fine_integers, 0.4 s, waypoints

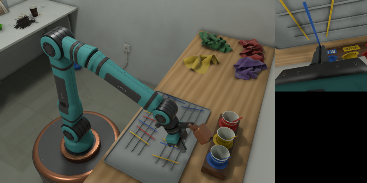R 664 265 70, 40 21 -89, -46 89 0, 5. Camera 1030 -277 977, -59 46 -67, 61 79 0
66403,26496,6999,-6360,26031,1534,469

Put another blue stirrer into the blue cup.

68555,27704,13112,-3456,23778,1218,669
